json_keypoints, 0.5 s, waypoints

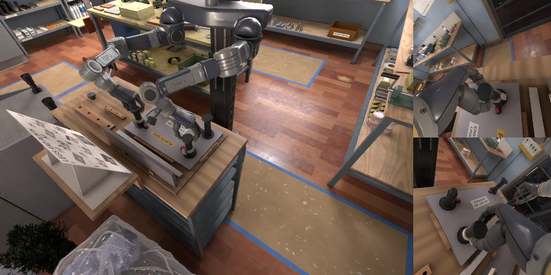R 524 -172 994, 0 1 -100, -38 92 1, 48, tips 15 15 125, 24 78 125, 7 78 125, -10 40 66, -21 39 60. L 568 157 996, 0 0 -100, 39 -92 0, 48, tips 15 -15 124, 24 -78 125, 6 -78 125, -10 -41 66, -21 -39 59. Base. Camera 1001 509 1605, -57 -34 -75, -48 88 -4
{"right": {"points": [524.6, -172.8, 1114.1, 537.1, -203.2, 993.9, 511.4, -140.8, 994.4], "thumb": [15.3, 15.2, 124.6], "index": [23.8, 77.8, 125.4], "middle": [6.6, 77.7, 125.4], "ring": [-9.8, 40.4, 66.0], "little": [-21.3, 38.8, 59.7]}, "left": {"points": [567.6, 156.9, 1115.6, 581.0, 126.2, 995.5, 554.5, 188.5, 995.7], "thumb": [14.8, -15.2, 124.3], "index": [24.1, -77.7, 125.0], "middle": [6.1, -78.0, 125.2], "ring": [-9.8, -40.6, 66.1], "little": [-21.2, -38.9, 59.2]}, "base": [0.0, 0.0, 0.000]}

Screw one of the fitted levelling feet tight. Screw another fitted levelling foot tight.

{"right": {"points": [523.1, -172.5, 1114.2, 530.8, -195.2, 994.2, 515.4, -149.3, 994.3], "thumb": [15.5, 26.1, 123.2], "index": [23.5, 71.7, 125.0], "middle": [6.1, 71.1, 124.2], "ring": [-9.8, 40.4, 64.0], "little": [-20.8, 38.9, 59.1]}, "left": {"points": [567.0, 157.0, 1115.3, 567.8, 133.0, 995.2, 566.4, 182.4, 995.5], "thumb": [15.1, -20.3, 124.0], "index": [23.2, -73.7, 124.9], "middle": [6.6, -72.9, 125.2], "ring": [-9.8, -40.6, 66.3], "little": [-21.0, -38.9, 58.7]}, "base": [-0.2, -0.2, 0.000]}
